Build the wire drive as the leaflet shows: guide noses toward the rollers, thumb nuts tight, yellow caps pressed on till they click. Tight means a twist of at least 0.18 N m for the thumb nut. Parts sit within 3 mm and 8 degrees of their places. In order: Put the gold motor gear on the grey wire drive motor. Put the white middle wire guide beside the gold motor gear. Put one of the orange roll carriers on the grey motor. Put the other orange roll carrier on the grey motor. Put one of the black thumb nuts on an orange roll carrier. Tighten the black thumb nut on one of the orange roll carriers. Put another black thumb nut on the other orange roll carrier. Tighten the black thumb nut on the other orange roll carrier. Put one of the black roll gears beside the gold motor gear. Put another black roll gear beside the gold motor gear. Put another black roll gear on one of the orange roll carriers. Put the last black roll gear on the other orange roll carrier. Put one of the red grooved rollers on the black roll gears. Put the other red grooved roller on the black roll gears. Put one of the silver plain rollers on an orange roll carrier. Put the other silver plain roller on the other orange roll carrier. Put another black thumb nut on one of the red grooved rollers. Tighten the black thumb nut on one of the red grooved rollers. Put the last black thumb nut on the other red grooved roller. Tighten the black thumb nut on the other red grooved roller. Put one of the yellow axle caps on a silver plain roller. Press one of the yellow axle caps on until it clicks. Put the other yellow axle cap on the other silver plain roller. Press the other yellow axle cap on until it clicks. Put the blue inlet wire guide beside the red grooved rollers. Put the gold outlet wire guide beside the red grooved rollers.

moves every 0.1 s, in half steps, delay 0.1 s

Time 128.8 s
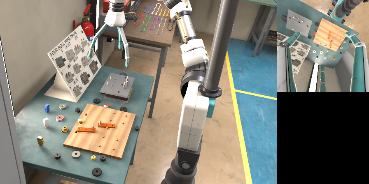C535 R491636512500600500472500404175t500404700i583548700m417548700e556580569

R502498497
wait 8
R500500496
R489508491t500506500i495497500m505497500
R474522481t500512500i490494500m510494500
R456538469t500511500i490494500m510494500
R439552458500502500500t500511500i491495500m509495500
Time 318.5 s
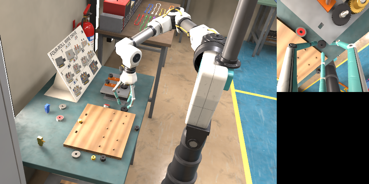C535 R511718534500600500600500503047t500470699i526515699m474515699e567615596

hold
hold
hold
R499506497
R499514497
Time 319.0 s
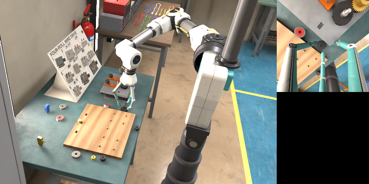C535 R512719534500600500600500503047t500470699i526515699m474515699e566615596

R499522497
R501526498
R502522497
R502518497
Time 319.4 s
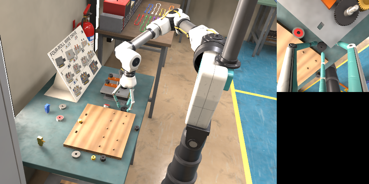C535 R511723534500600500600500503047t500470699i526515699m474515699e566617596

hold
R501504498
hold
hold
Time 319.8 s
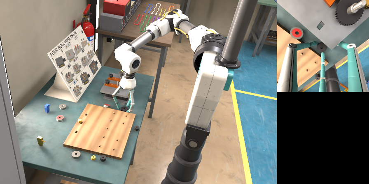C535 R511725534500600500600500503047t500470699i526515699m474515699e565618596

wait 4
R501498498
hold
hold
Rt500504500i496498500m504498500
R500498496501500498500t500504499i495497499m505497499
R500498493t500508498i490494497m510494497
R498498492t500511497i487492496m514492496
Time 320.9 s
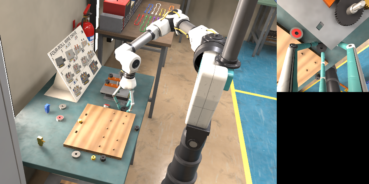C535 R511725534500600500600500503039t500474699i522512698m478513699e564618595

Rm511493497
Rt500509499i490495498m510493498
Rt500507499i492496498m508494498
Rt500506499i494496499m507495498
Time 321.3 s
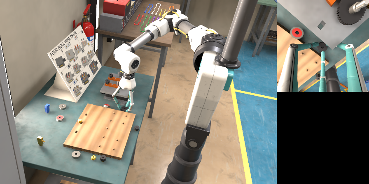C535 R511725533501600500600499503032t500477698i518510698m481512698e564618595

Rt500503499i497498499m504496499
Rt500502500i498499500m502497500
Rt500505499i494496498m506495498
Rt500510497i488493496m512492496
Rt500512496i486492495m514491495
Rt500511497
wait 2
R502490497i487491495
R503484495
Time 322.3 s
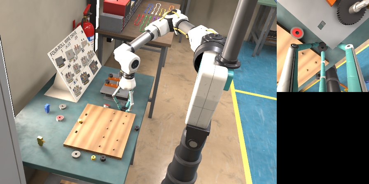C535 R511725533501600500600499503031t500478698i518511698m481512698e564618595

R504472491
R506468487
R507468485
R507474485
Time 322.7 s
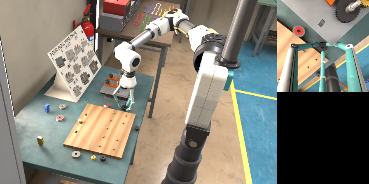C535 R512720532500600500600500503031t500477698i518510698m481512699e564616595

R509478487
R509478487
R505462492500498500500
R500440500500496500500
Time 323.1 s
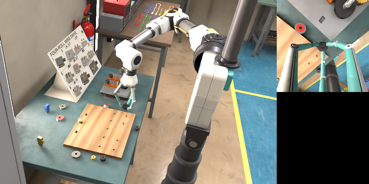C535 R513717530500600500600500503031t500477698i518510698m481512699e564616595

R491412518500492500500e532464509
R483394537500488500500e545454515
R471388560500484500500
R464396577500484500500
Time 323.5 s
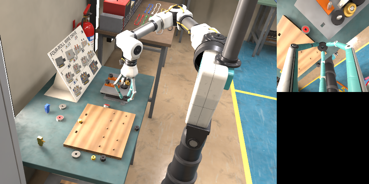C535 R511704534500600500600500508031t500477698i518510698m481512699e568611597

R455412595500484500500
R450436606502484501500
R453472603502484501500
R457504589502486501500
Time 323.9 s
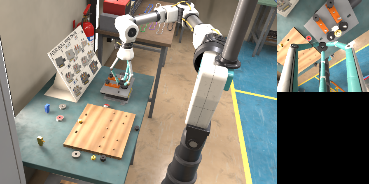C535 R502690552500600500598500518031t500477698i518510698m481512699e577606599

R470528561500490500500
R482538536502494501500
R493530515502496501500
hold
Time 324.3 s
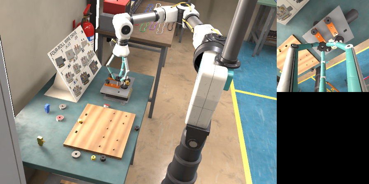C535 R499695560500600500597500523031t500477698i518510698m481512699e577608599

hold
hold
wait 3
R501500498
R501504498
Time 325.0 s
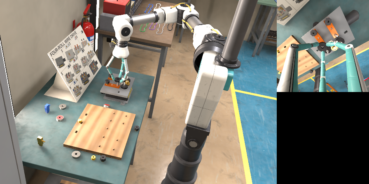C535 R498696561500600500597500523031t500477698i518510698m481512699e577608599

R501508498
R501510498
R502512497
R500512496t500510498i486491495m513490496
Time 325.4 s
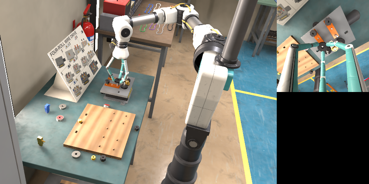C535 R498698561500600500597500523031t500477698i518510698m481512699e577609599

R500510496
R501506498
R501504498
R501504498
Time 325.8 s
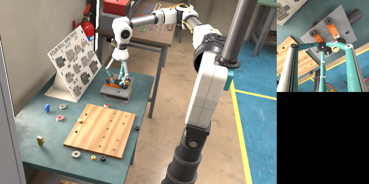C535 R498700561499600500597500523031t500477699i517510697m480510699e577609599

R501506498
R501508498
R501498498
hold
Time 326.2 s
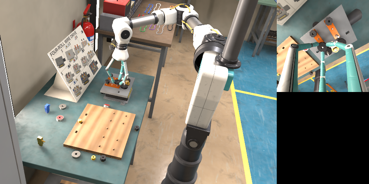C535 R498700561499600500597501523031t500477699i517510697m480510699e576610599

Rt500511497i488491496m514492496
hold
hold
hold
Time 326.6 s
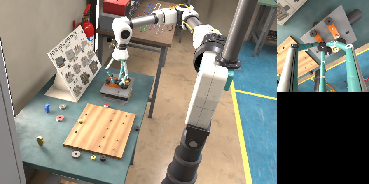C535 R498700561500600500597500523031t500477699i517510697m480511699e577609599

hold
R502496497
R502494497
R504494498
R503494499498500499500
R503496499
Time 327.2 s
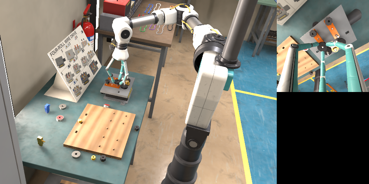C535 R498700561500600500597500523031t500477699i518509698m481511699e577609599

R501500498
R502504497
R502504497
R502504497
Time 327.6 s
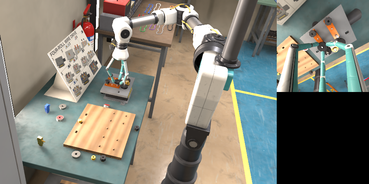C535 R498700561500600499597500523031t500477699i518509698m481511699e577610599

R502506497
R502508497
R502508497
R501498498
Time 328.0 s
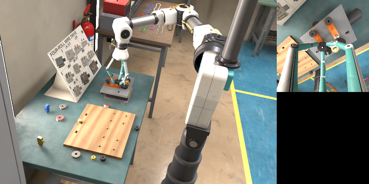C535 R498700561500600499597500523031t500477699i518509698m481511699e577610599

hold
hold
R502498497
hold
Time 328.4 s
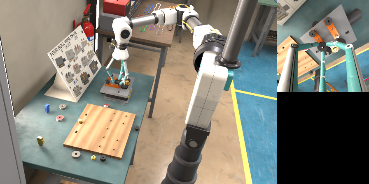C535 R498700561500600499597500523031t500477699i518509698m481511699e577610599

hold
R502496494t500509498i488493496m510493497
R501496491t500504499i495497499m504497499
Rt500499500i501500500m500501500
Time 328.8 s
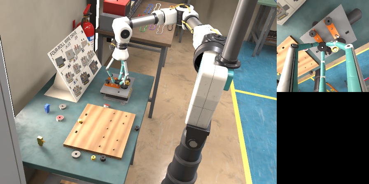C535 R498700561500600499597500523031t500477699i518509698m481511699e577610599

Rt500499500i501500500m499501500
Rt500498500i501500500
Ri501501500m498500500
hold
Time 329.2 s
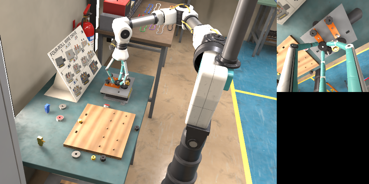C535 R498700560500600499597500523035t500475699i520511698m480512699e576610599

hold
R501496498t500499500i502501500m498501500
Ri502502501
Ri502502501m499501500
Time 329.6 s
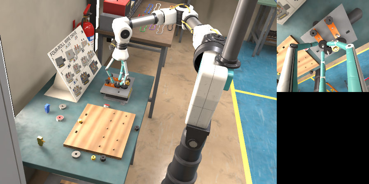C535 R498700560500600499597500523039t500473699i522512698m477513699e576610599

Rt500499501i502502501m499501500
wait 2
Rt500495500i505503500m496503500
hold
Rm497502500
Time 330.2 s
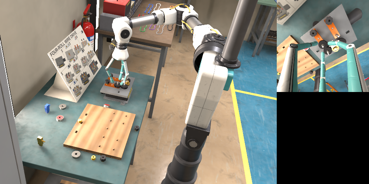C535 R498699560500600499597500523046t500471700i525515699m475514699e576610599

hold
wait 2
R502488497500502500500
R500472496500506500500
R497456498502514501500
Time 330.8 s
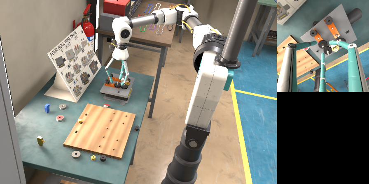C535 R498699560500600499597500523053t500467700i529517699m472516699e577610599

R487448501503526499500
R476450504501536498500
R461460508501542498500
R452474512500546500500
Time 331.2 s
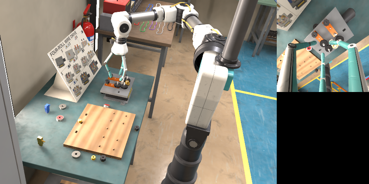C535 R495691561501600500600499505053t500467700i529517699m472516699e574607598

R445488512502546501500
R444498514502546501500
R442508512502544501500
R444514514500544500500e455502485
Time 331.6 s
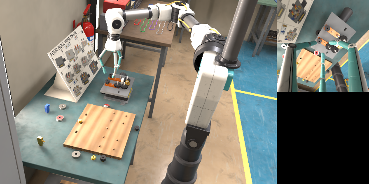C535 R487690564500600500598500482053t500467700i529517699m472516699e569607597

R446520513500540500500e457504486
R456518509502532501500e465502487
R473512504502520501500
hold
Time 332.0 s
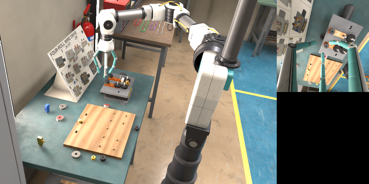C535 R478693566501600500592499462053t500467700i529517699m472516699e561607594

hold
hold
Rt500499500i495497501m499500500
Ri491495498
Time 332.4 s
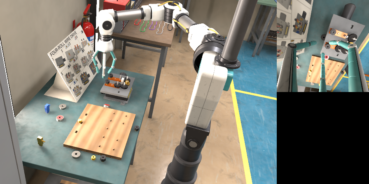C535 R477693566501600500591500459053t500467700i528516699m472516699e560607594

Ri491495498
Ri491495498
Ri492495497
Ri492495497
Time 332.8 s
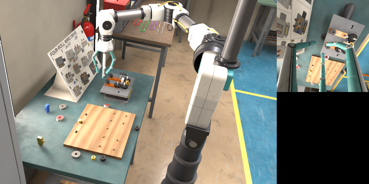C535 R477693566501600500591500459043t500466700i515509697m471516699e560607594

Ri492495497
Ri492495497
Ri492495497
Ri492496496
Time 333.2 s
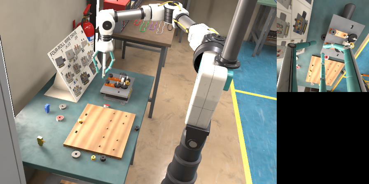C535 R477693566501600500591500459036t500466700i506503693m471516699e560607594

Ri492496496
Ri492496496
Ri492496496
Ri493496496
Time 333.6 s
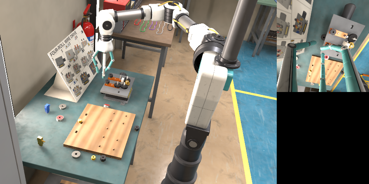C535 R477693566501600500591500459035t500466700i496498688m471516699e560607594

R498494499499504497500i493495495e492494497
R492488502501512491500i493495495
R483494504501520484500i493496495
R481512504501528479500i493496495
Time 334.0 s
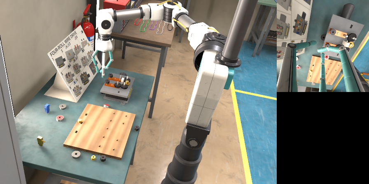C535 R477692567503600500590497456042t500466700i486492682m471516699e559606594

R482532505504532476500i493496495
R487544506505536474500i493496494
R491550503507536474500i493496494
R493550503507536474500i494496494
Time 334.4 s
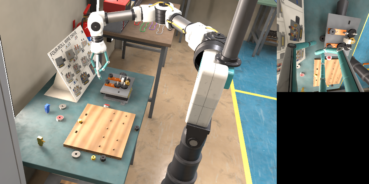C535 R475698568517599500579486441049t500466700i477487675m471516699e549608589

R497550501510534473500i494497494
R499550502510534473500i494497494
R504552500512534474500i494497494
R507550500512534474500i494497494
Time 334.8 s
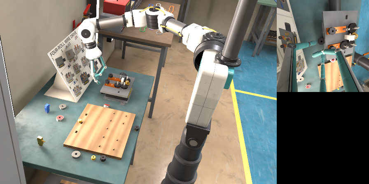C535 R475706569532595499563478425055t500466700i469482667m471516699e538613582

R510548499514532475500i496498495
R514544500514526478500i498499496
R513534499510520485500i499499497
Ri499499497
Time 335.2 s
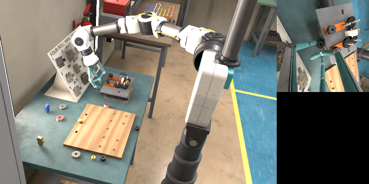C535 R477714569545589499546476414059t500466700i464480660m471516699e530619575

R507506497502504497500i499499497
Ri499499497
Ri499500497
Ri499500497
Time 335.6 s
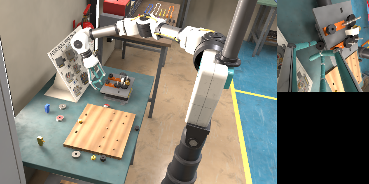C535 R478716569547588499542476413060t500466700i463479657m471516699e528621573

hold
R501500498498500499500i500500498
R504506498498502496500i500500498
R508514498496502495500i500500498
R511520498i500500497
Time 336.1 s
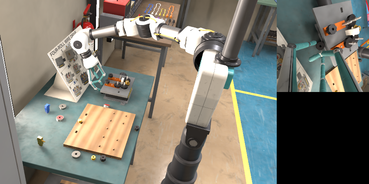C535 R478717569549587497541474413061t500466700i462479652m471516699e528622572

R516522498
R516522498i500499497
R514518497i499499497
R511514498i499500497
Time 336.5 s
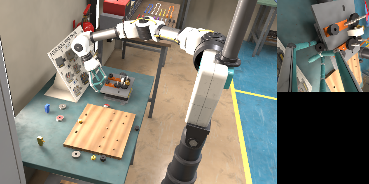C535 R480721569549587497541473413061t500466700i462478649m471516699e528625573

Ri499500497
hold
Ri500500498
Ri500500498
Ri500500497
Rt500500499
Rt500505499i500500497m504498500
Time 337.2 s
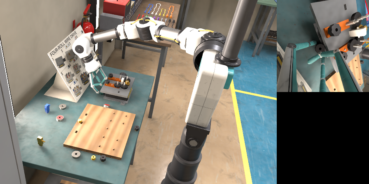C535 R481722569549587497541474413062t500467700i461478643m471516699e529625573

Rt500505500i500500497
Rm504498500
Rt500503500i500500497m503499500
Rt500502500m502499500
Ri500500497
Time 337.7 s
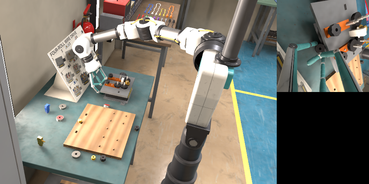C535 R481722569549587497541474413055t500472699i461478639m476514699e529625573

Ri500500497m501499500
Rm502498500
Rt500501501i500500497m503497500
Rt500502501m503497500
Ri500500497m503497499
Rt500503499i500500497
Rt500502499
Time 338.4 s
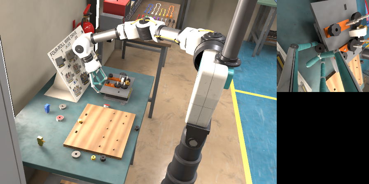C535 R481722569549587497541474413053t500473701i461478633m477513700e529625573

Rt500501499i500500498m501497499
Rt500500499i500500498
R502494497i500500497m500497499
R499490497
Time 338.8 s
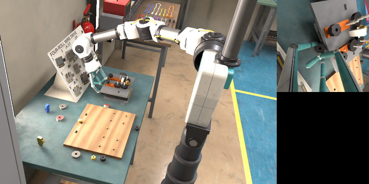C535 R481722569549587497541474413053t500473700i461478630m477513699e529625573

R493480500
R484470502
R479468503
R479472503i500500498m501502501
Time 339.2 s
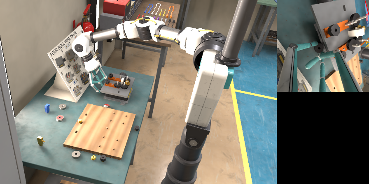C535 R479719569549587497541474413052t500473699i461478628m477511699e528624572

R479480503m500503501
R483484504i501500498
Ri501500498
Ri500500498
